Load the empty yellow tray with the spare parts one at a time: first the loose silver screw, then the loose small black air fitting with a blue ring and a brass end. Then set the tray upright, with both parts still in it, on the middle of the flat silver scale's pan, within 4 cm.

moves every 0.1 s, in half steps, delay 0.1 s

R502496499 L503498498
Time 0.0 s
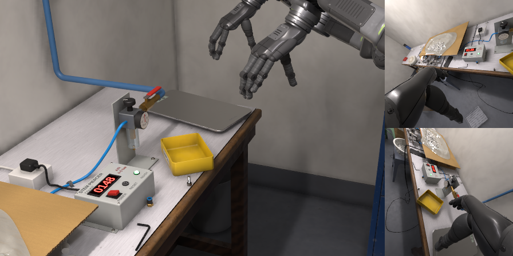C526 R526622622500600500406500466096t515488623i521606624m504606625r487607622l472604602e600614673 L536610524500600500594500534096t515512623i521394624m504394625r487393622l472396602e602580467

Rm500498500
R503498498i498500500m500481499r500489501l500498501
Ri496500500m500456485r500458494l502476507
Ri495500500m502445462r502437467l506446496
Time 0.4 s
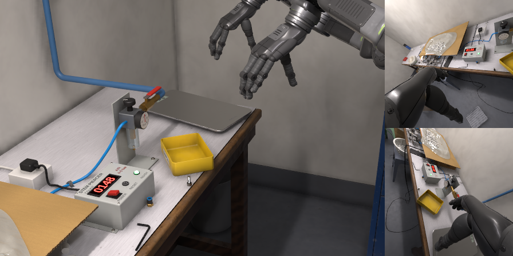C526 R526622622501600500406501466096t515488623i520606624m504593625r487599622l472602604e600613673 L536610524500600500594500534096t515512623i521394624m504394625r487393622l472396602e602580467

Rm502460457r503451448l507440468 L503498500
Ri498500500m502484470l505463455
Rm501496488l501490466
Rm500499494l500500486
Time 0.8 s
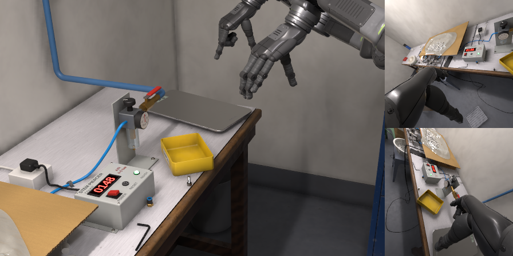C526 R526622622501600500406501466072t515488623i516605624m506544580r490540572l479538570e600614673 L536610525500600500594500534096t515512623i521394624m504394625r487393622l472396602e602580468

Rm500500495r500500495l500501494
R502498499
R500502500
R495512503497502500500
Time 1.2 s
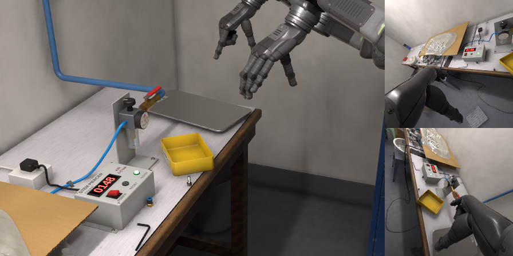C526 R526622622501600500406501466072t515488623i515606624m506544574r490540567l479539560e600614673 L536610524500600500594500534096t515512623i521394624m504394625r487393622l472396602e602580468

R491522504
R486532500496502501500e487544495 Le498500504
R480538492496500501500e478554489
R476542480494498499500e467558481
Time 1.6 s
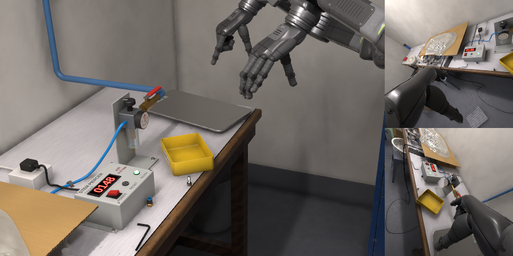C526 R523628623501600498406500467072t515488623i515606624m506544574r490540566l479539560e599618673 L536610525500600500594500534096t515512623i521394624m504394625r487393622l472396602e602580468

R471544466497496500500e461554476
R468542451500492500500e454550469
R469536439501488502500e446542462
R469526429502488503500e447534459
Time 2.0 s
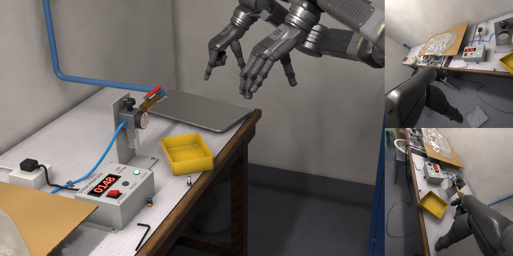C526 R517637616502600496407500463072t515488623i515606624m506544574r490540566l479539560e592629668 L536610525500600500594500534096t515512623i521394624m504394625r487393622l472396602e602581468

R471518425503486505500e450526460
R477508428505486507500e452516460
R482502437506488505500e459508466
R488498448506490505500e468502471
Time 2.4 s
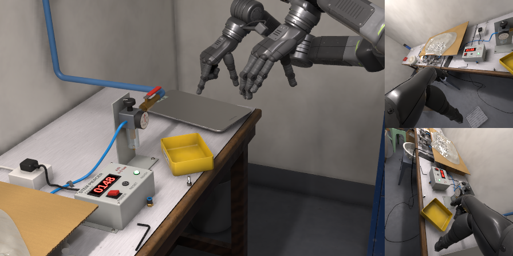C526 R512640602499600499411499454072t515488623i515606624m506544574r490540566l479539560e581635660 L536610524500600500594500534096t515512623i521394624m504394625r487393622l472396602e602580468

R494496463503494505500e479500481
R498496480502496503500e489498491
Re496500498
hold
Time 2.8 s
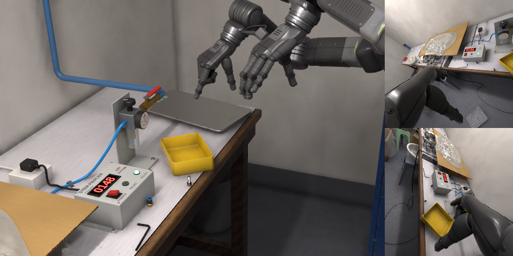C526 R510640595497600502413498451072t515488623i515606624m506544574r490540566l479539560e576635655 L537610524500600500594500534096t515512623i521394624m504394625r487393622l472396602e602580468

hold
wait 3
R503496498
R503494498
hold
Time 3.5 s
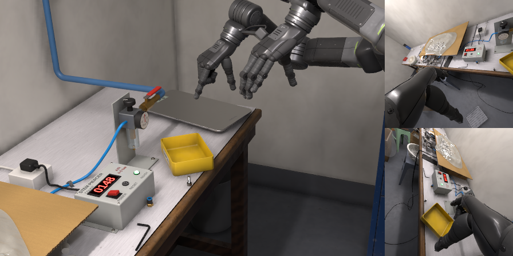C526 R510640595497600501413498451072t515488623i515606624m506544574r490540566l479539560e576635655 L536610525500600500594500534096t515512623i521394624m504394625r487393622l472396602e602580468

hold
hold
R495512482500498503500t500505501i500496501
R483528465500494503500t500510502i500490502
R471548445501492502500t500512501i500489501
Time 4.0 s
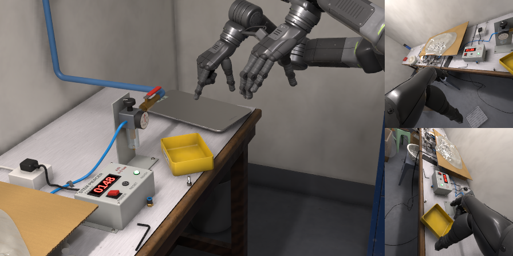C526 R508643592496600501414497449064t515493624i515600625m506544574r490540566l479539560e575636654 L537610525500600500594500534096t515512623i521394624m504394625r487393622l472396602e602580468

R464556435501492502500t500513500i500487500
R462562429501490504500t500510500i500489500
R462564432501490504500t500511500i500488500
R463568433501490504500t500512500i500488500 L504496499
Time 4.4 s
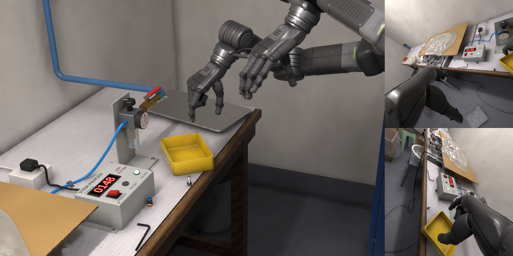C526 R502653581495600501417496444044t515506625i515586625m506544574r490540566l479539560e570641647 L536610524500600500594500535096t515512623i521394624m504394625r487393622l472396602e602581468

R465572437501490504500t500511500i500488500
R470576443501490504500t500510500i500495500
R473578451501490504500t500502500i500496500
R482570464501492504500t500502500
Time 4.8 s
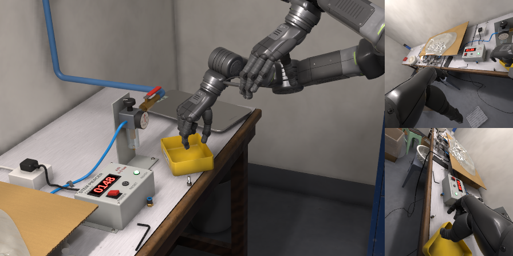C526 R494668569493600502421496439025t515519625i516574626m506544574r490540566l479539560e567648637 L536610524500600500594500534096t515512623i521394624m504394625r487393622l472396602e602580468

R489556478501494504500t500501499i500496499
R498536490t501510498i501489498m500500498r500501498l500500498
R501524494t500502500i500498500m500500501r500501500l501500500
R500510497t500507499i500494499m500500499r500500499l500500499
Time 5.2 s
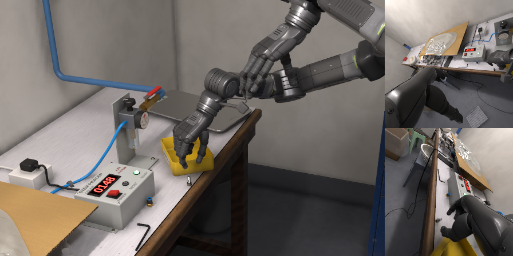C526 R492679565491600502423494436016t516524624i516567624m506544573r490540565l478539559e567653634 L536610524500600500594500534096t515512623i521394624m504394625r487393622l472396602e602580468

R502504499t499497501i499506501m500500501r500500501l500500501
hold
hold
Rt500498500
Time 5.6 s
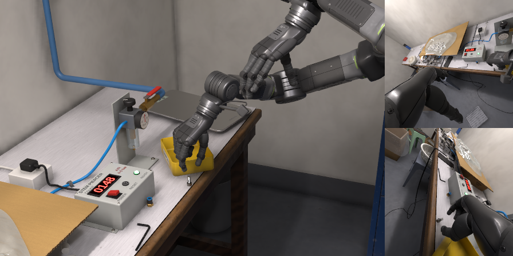C526 R492680565491600502423494436020t515523624i515572625m506544574r490541566l479539560e567654634 L536610524500600500594500534096t515512623i521394624m504394625r487393622l472396602e602580468

hold
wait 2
R497512492t500503500i500497500
R492528489t500505500i500495500
R494538487500498497500t500505500
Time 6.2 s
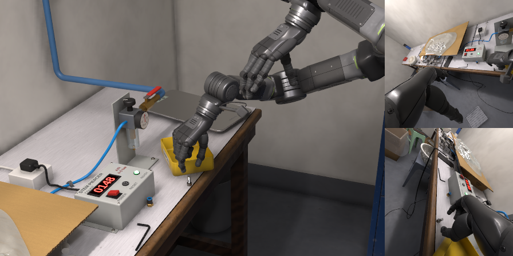C526 R491682565491600502423494436020t515523624i515571625m506544574r490541566l478539560e567654633 L537609524500600500594500534096t515512623i521394624m504394625r487393622l472396602e602580468

R495532493t500504500i500495500
R499524496t500504500i500495500
R502516499t500504500i500495500
Rt500504500i500495500
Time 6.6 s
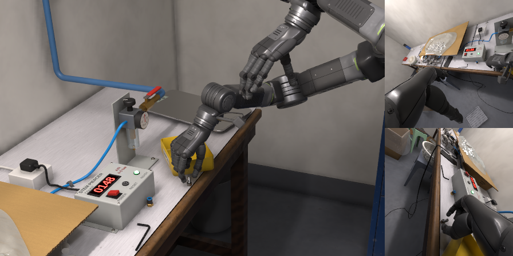C526 R490688563492600502424495435011t515528624i516565626m506544574r490541566l478539560e567657631 L536610524500600500594500535096t515512623i521394624m504394625r487393622l472396602e602580468

R503500500t500504500i500495500
Rt500504500i501494500
Rt500504500i501494500
Rt500504500i501494500
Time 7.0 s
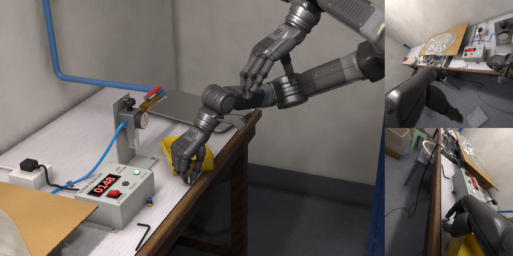C526 R490689563492600502424495435002t515534624i516557626m506544574r490541566l478539560e568657631 L536610524500600500594500534096t515512623i521394624m504394625r487393622l472396602e602580468

Rt499504500i500494500
Rt500502500
Rt500504499i500495498r500500499l500500499
R502498499t501506498i501494497m500500497r500500497l501500497
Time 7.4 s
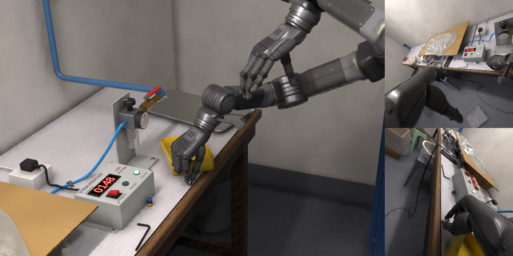C526 R490689563492600502424495435000t515535625i516555626m506544574r490541566l478539560e568657631 L537610524500600500594500534096t515512623i521394624m504394625r487393622l472396602e602580468

Rt501508498i501494498
Rt501508498i501492498m500500497r500500497l501500497
Rm500500497r500500497l500500498
Rm500500497l500500498
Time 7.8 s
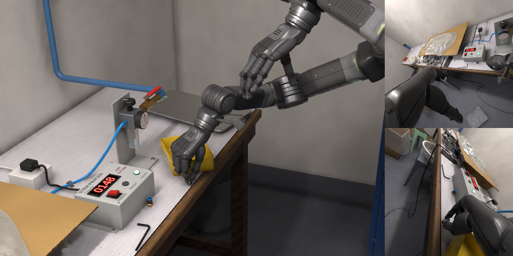C526 R490689563492600502424495435000t515536625i516554626m506544570r490540562l479539556e568657631 L536610524500600500594500534096t515512623i521394624m504394625r487393622l472396602e602580468

hold
Rm500500497r500501498l500501499
R502488499
R502472499
R500446507
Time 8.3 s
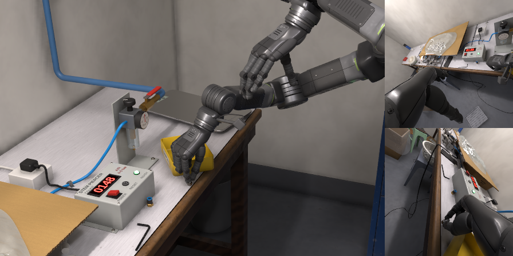C526 R490688563492600502424495435000t515536625i516554626m506544566r490541560l479540554e567657631 L536610524500600500594500534096t515512623i521394624m504394625r487393622l472396602e602580468

R500422524
R497424551
R494450582500498500500
R490478605
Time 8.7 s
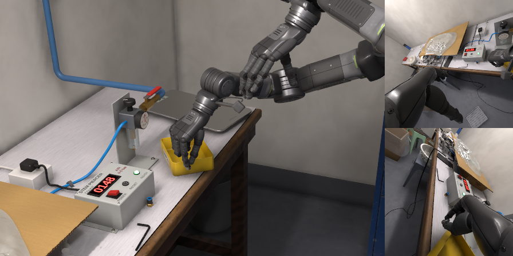C526 R490676568492600502424495435000t515536625i516554626m506544566r491541559l479540554e566652634 L536610524500600500594500534096t515512623i521394624m504394625r487393622l472396602e602580468

R487492614500498500500
R489498613
R489504613e530478550
R490518597500498500500
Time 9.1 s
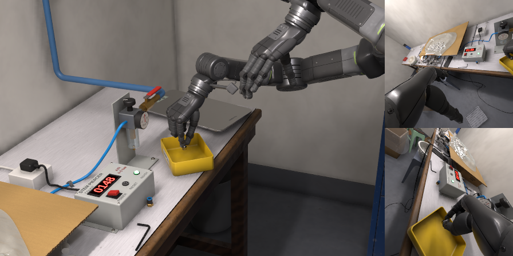C526 R487674590492600502425495434000t515536625i516554626m506544566r491541559l479540554e572648645 L536610525500600500594500534096t515512623i521394624m504394625r487393622l472396602e602580468

R495542572
R497554541
R500550517
R501536504
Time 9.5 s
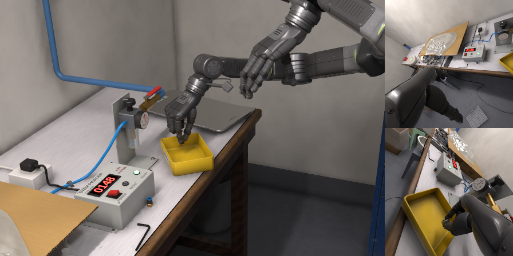C526 R485683605492600501425495434000t515536625i516554626m506544566r491541559l479540554e577648651 L536610525500600500594500534096t515512623i521394624m504394625r487393622l472396602e602580468

R503524498
R502512499
hold
R503500500
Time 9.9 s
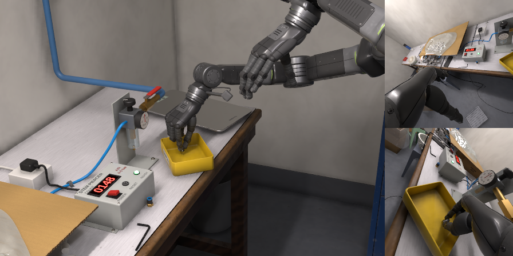C526 R485687605492600501425495434000t515536625i516554626m506544566r491541559l479540554e577649650 L536610524500600500594500534096t515512623i521394624m504394625r487393622l472396602e602580468

hold
hold
R503496498501498502500t501506498i501494498l500500499
Rt500502499i500498499l500500499
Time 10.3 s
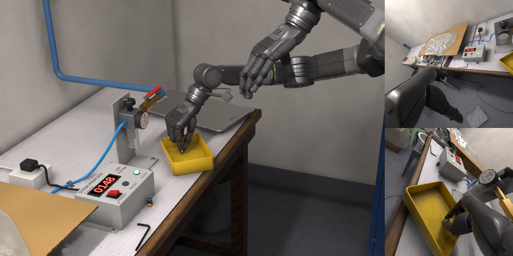C526 R485688606492600501425495434000t515536625i516554626m506544566r491541559l479540554e577650650 L536610524500600500594500534096t515512623i521394624m504394625r487393622l472396602e602580468

R502496499500498500500t500499500i500501500l500500501
Rt500499500i500501500l500500501
R502494499t500498500i500502500
R503492498500502500500t500498500i500502500
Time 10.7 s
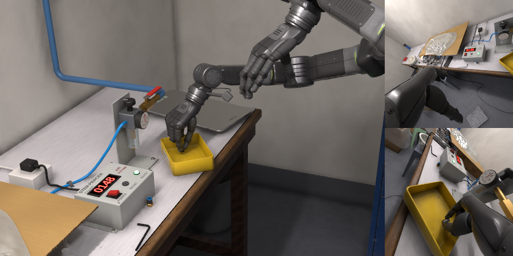C526 R485688606492600502426495433000t515535625i516555626m506544566r490541559l478540554e577649650 L536610524500600500594500534096t515512623i521394624m504394625r487393622l472396602e602580468

R503478498t500495500i499507500m500500501r500500501
R503458498t500490500i498512500m500501503r500500502l501499502
R501428492501498502500t500486500i499515499m500501504l501499504
R501412477502498503500t500491500m500501504r500500502
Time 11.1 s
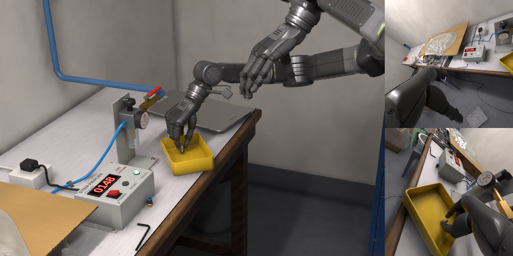C526 R485683605492600502426495433012t515527625i515564626m506544568r491541561l479539556e576647650 L536610524500600500594500534096t515512623i521394624m504394625r487393622l472396602e602580468

R497428441509494509500t500497500m500500502r499500502
R495460403512490514500m500500502l500500502
R494492380515484518500m500500502r500500502
R493510375518484522500r500500502
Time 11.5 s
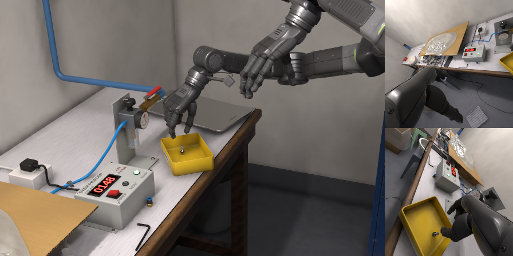C526 R484672595487599506429494430023t515521625i515573625m506545571r490541563l479539559e572646646 L537609525500600500594500534096t515512623i521394624m504394625r487393622l472396602e602580468

R492518374521482522500r500500502
R493520375522482524500i500499500m500499501
R495520374521480527500r500499501
R495522374521480527500m500499501r500499501
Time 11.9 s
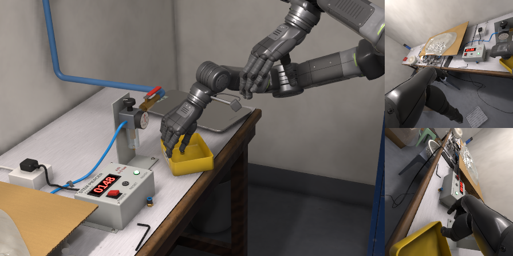C526 R482674572472595516438495422022t515521625i515573625m506544573r490541565l479539560e565650633 L536610524500600500594500534096t515512623i521394624m504394625r487393622l472396602e602580468

R486522383520480525500m500500501
R480524395520480525500
R476524421519482523500
R478520447517484520500
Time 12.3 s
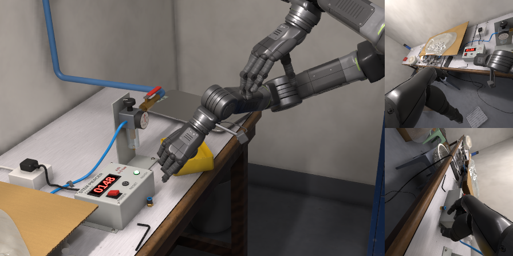C526 R478679549454585524450497413022t515521625i515572625m506544574r490540566l479539560e560654617 L537610524500600500594500534096t515512623i521394624m504394625r487393622l472396602e602580468

R479514471513488515500
R486510483508492511500
R493504490505496507500
hold
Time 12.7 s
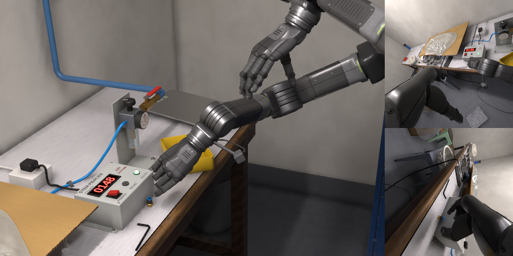C526 R473683541442577527458500409022t515521625i515572625m506544574r490540566l479539560e559654610 L536610524500600500594500534096t515512623i521394624m504394625r487393622l472396602e602580468

R502496499
Re498494504
R503496500
hold
